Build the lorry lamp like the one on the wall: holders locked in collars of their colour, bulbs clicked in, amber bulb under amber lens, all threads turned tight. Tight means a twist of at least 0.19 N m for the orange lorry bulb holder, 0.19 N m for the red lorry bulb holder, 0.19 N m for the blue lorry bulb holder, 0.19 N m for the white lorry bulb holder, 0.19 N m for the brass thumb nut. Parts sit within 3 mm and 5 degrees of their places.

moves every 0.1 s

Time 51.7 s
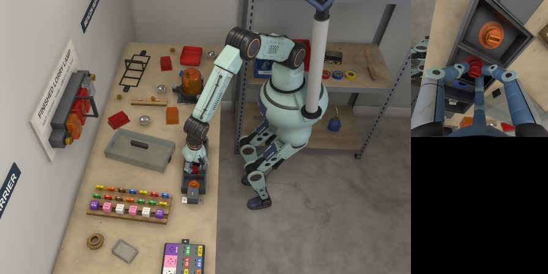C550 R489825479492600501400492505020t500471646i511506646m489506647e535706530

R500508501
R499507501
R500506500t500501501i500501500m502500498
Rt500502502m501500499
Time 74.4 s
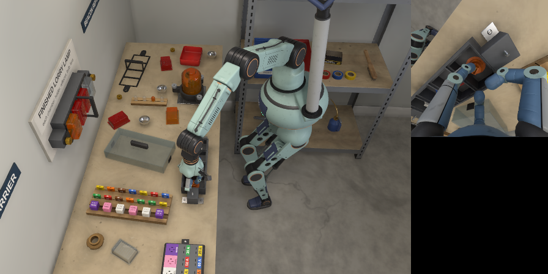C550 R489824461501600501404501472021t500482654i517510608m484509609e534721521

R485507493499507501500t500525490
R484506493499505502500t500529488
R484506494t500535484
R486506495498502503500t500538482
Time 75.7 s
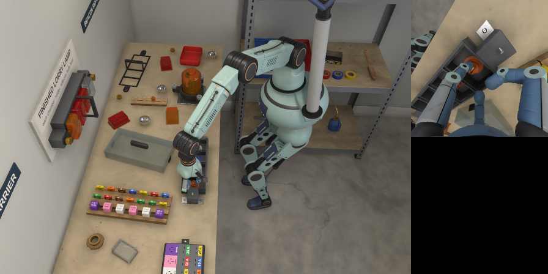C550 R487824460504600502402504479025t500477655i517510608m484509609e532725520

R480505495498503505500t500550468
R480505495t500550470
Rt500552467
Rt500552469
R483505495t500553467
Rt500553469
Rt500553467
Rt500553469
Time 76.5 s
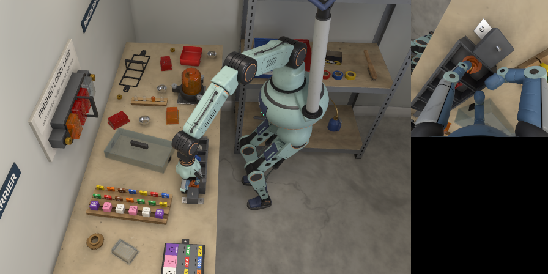C550 R486824460504600502402504481027t500473655i517510608m484509609e532726520

hold
R485505495t500553468
R494505497
R504505499
R510504500t500550468
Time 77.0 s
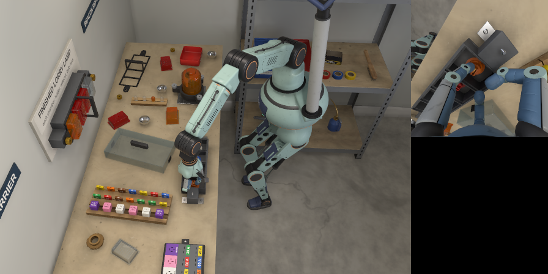C550 R489824461503600502402504481020t500484653i517510608m484509609e533722521

R511502500
R507497500
R503492500
R498482500t500519482
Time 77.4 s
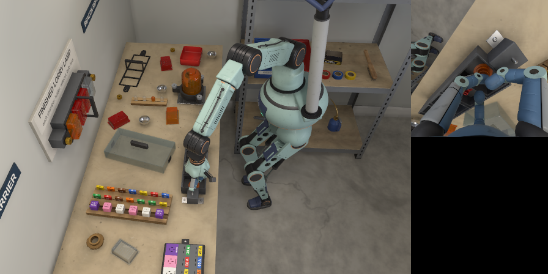C550 R494825461501600501402501482018t500513637i517510608m484509609e536716522

R500479504t500494507
R500478518t500480519
R498482534500501500500t500483516
R496492544500502500500t500486510
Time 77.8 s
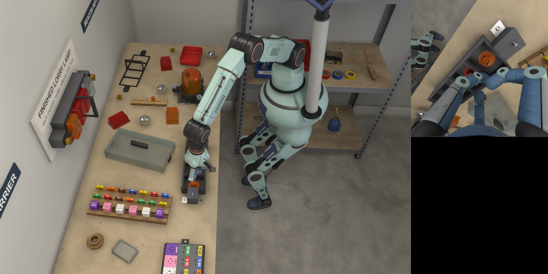C550 R493815469500600500402500482015t500509641i517510608m484509609e538706528

R497503543t500491505
R498511531501501499500
R499515517
R499511507t500499501
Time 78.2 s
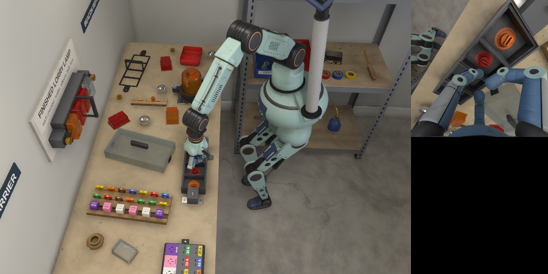C550 R493819482500600500401500484010t500501646i517510608m484509609e536701534

hold
hold
hold
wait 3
R500507500499497501500
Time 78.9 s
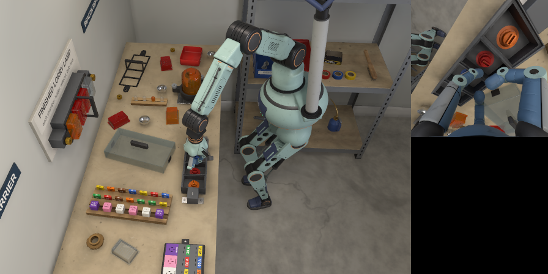C550 R492819483500600501401500484009t500500647i517510608m484509609e536702534

R500514500499494501500
R500516500500495500500
R499513499
hold
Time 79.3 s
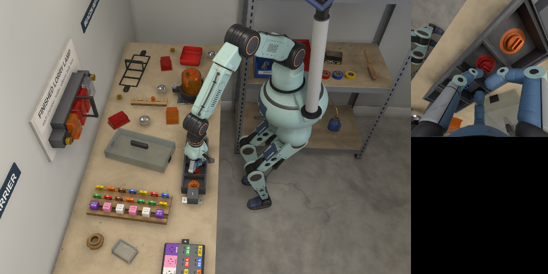C550 R492825483500600500402500478010t500501646i517510608m484509609e534705533

R500502500
R501503497500498500500
R502503494500496500500
R503502492500496500500t500498501
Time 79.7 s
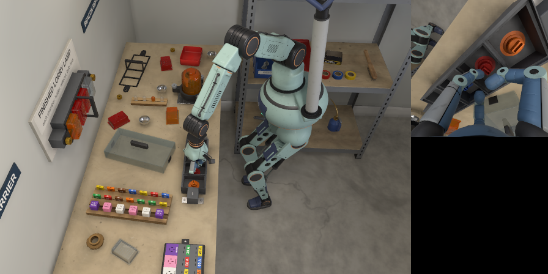C550 R493826482500600500403500475011t500502645i517510608m484509609e534705532

R503502491t500497502
R502502490500498500500t500497502
R500502490500498500500t500497502
R498502491
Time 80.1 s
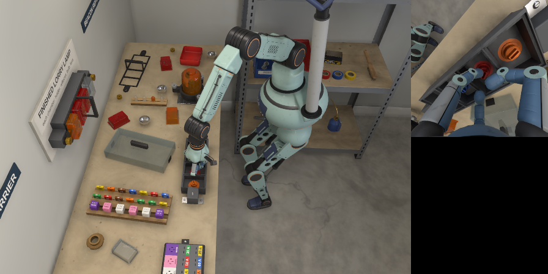C550 R494825479500600500404500472010t500499647i517510608m484509609e535706531

R496503492
R494503493499503500500
R491503493499507500500t500502499
R489503494499509500500t500504498
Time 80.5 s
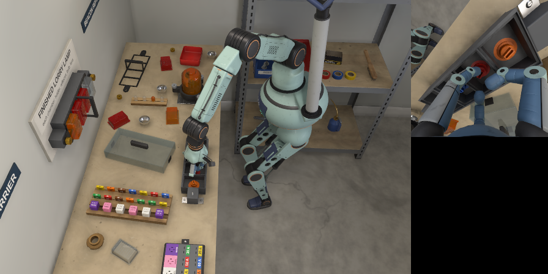C550 R492825478500600500403500477014t500493649i517510608m484509609e534707530

R487504493499510501500
R486504494499510501500t500511496
R485505495499509501500t500515494
R484505495499508501500t500518493
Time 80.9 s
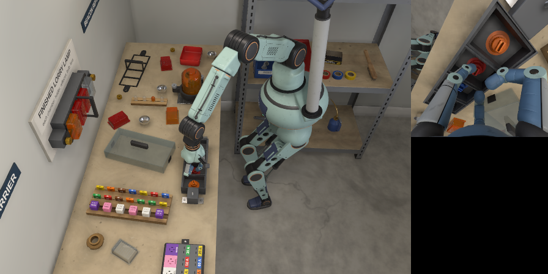C550 R489824478501600501401501490020t500483653i517510608m484509609e533709530

R483506495499506502500t500524490
R483506496499504502500t500525491
R483506496499504502500t500532486
R484507497t500536484
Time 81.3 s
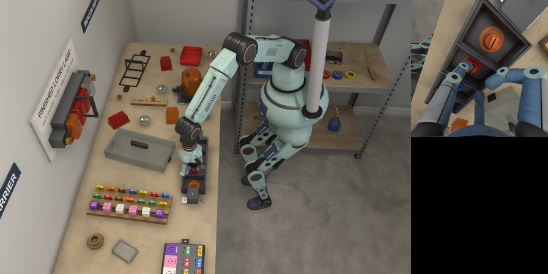C550 R487824477503600501400503496026t500474656i517510608m484509609e531711530

Rt500541481
Rt500544479
R487506497t500547476
Rt500548476
Rt500550472
Rt500552469
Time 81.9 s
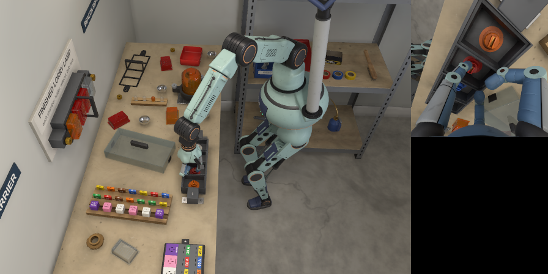C550 R487824477504600501400504497026t500475656i517510608m484509609e531712530

Rt500552468
hold
R482505497499501505500
R479505498499502505500
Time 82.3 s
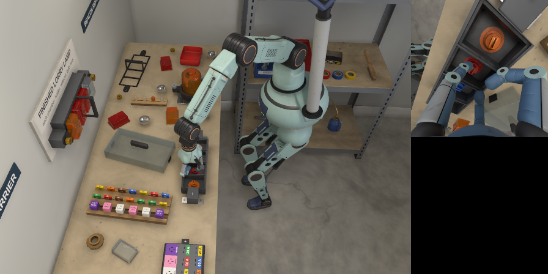C550 R487824477504600501400504497025t500476655i517510608m484509609e531712530

R479505498t500549470
Rt500552467
Rt500552469
Rt500554467
Rt500553468
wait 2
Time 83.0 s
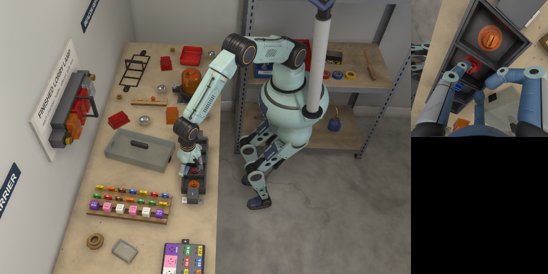C550 R487824477504600501400504498027t500473655i517510608m484509609e531713530

R494505498t500553469
R505505498
R511504498t500549469
R511502498
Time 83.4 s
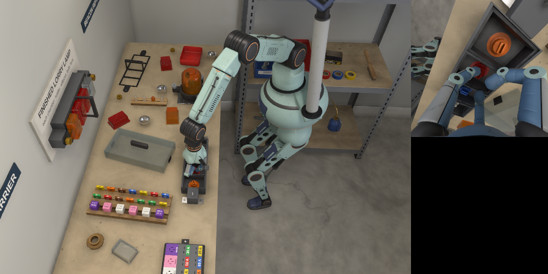C550 R493825477502600501400502499009t500500645i517510608m484509609e533709530

R507497498t500533473
R503492499t500525477
R499482499t500521480
R501479504t500491510
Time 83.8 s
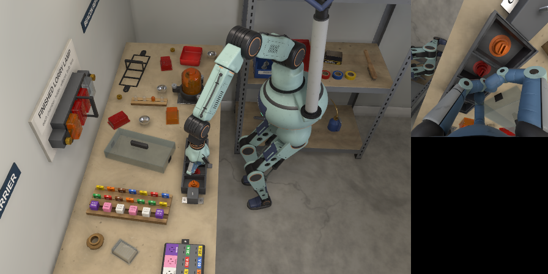C550 R494820477500600500400500499027t500527623i517510608m484509609e536705531

R500478518500498501500t500481519
R499482535500495500500t500483516
R498492545500494500500t500487509
R498502545500494500500t500490506
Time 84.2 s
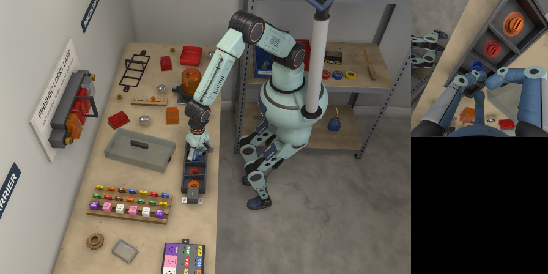C550 R494815492499600500400499492013t500505643i517510608m484509609e538695539

R498512532500496500500
R499516517
R500511507t500499501
R500504502
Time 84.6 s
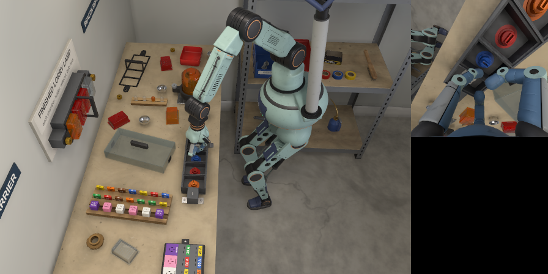C550 R494819499499600499401499489009t500500646i517510608m484509609e536694543

hold
hold
hold
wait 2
R500507500501501499500
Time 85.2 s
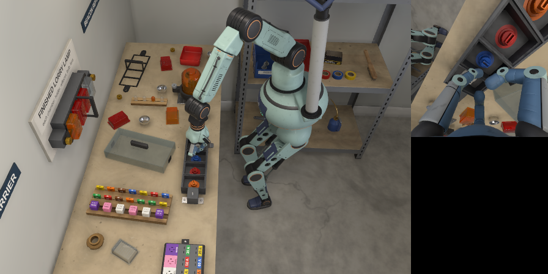C550 R494820499500600500401500490009t500500647i517510608m484509609e536694543

R499513500
R499515499
R500512499
hold
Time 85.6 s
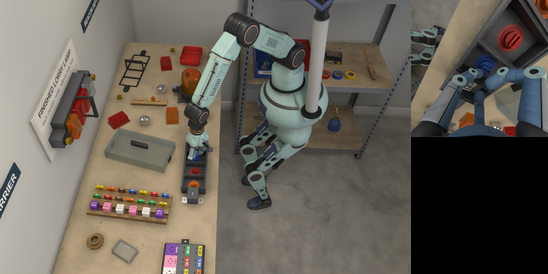C550 R494825499500600501400501490009t500501646i517510608m484509609e534698541

R500502499
R501502496500499500500
R501502493500497500500
R502502492500496500500
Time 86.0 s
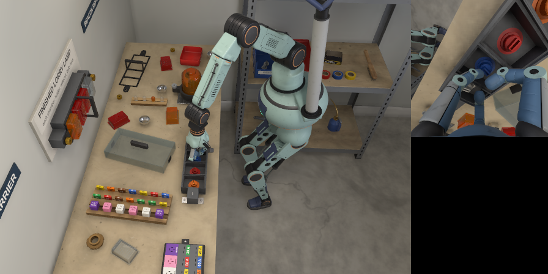C550 R494825498500600501401501488010t500501646i517510608m484509609e534698540

R501501492500497500500t500498501
R500501492500498500500t500498501
R499501491499498500500t500499501
R497502492
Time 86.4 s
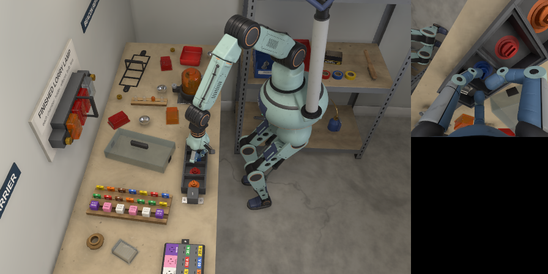C550 R494825495501600501401501484010t500498647i517510608m484509609e534699539

R495502493
R493502494500503500500
R490502494500507500500t500503499
R488503495500509501500t500505498
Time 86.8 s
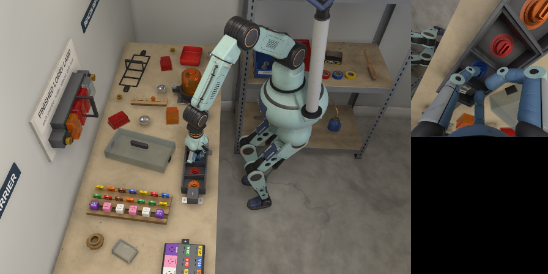C550 R493824494501600501400501491014t500492650i517510608m484509609e534700538

R486503495499510501500
R485504496499510501500t500508497
R484504497499509501500t500511496
R483505497499508502500t500516494
